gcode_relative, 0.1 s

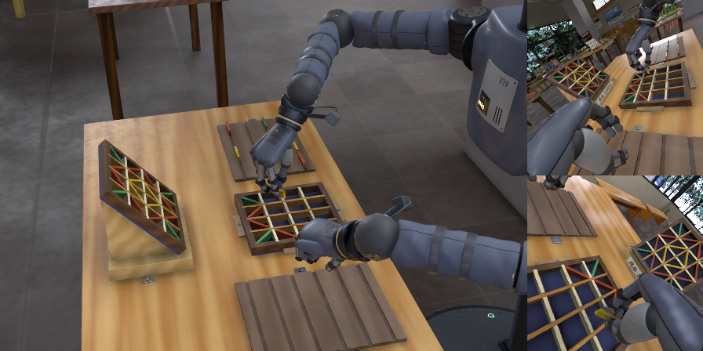R 562 -94 68, 1 0 -100, 84 54 1, 1, tips 15 38 124, 25 53 126, 6 54 125, -10 42 56, -22 42 51. L 541 203 93, -1 -34 -94, -58 77 -27, 24, tips 15 -27 124, 24 -66 125, 6 -66 126, -10 -40 66, -21 -39 60. Base. Camera 832 1222 929, -16 -84 -53, -98 20 -3

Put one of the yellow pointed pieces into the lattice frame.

T1 G91 G1 X0.7 Y18.2 Z-2.5 A0.1 B-0.2 C3.5 S0.0
T2 G91 G1 X0.0 Y0.0 Z0.0 A0.0 B0.0 C0.0 S23.7
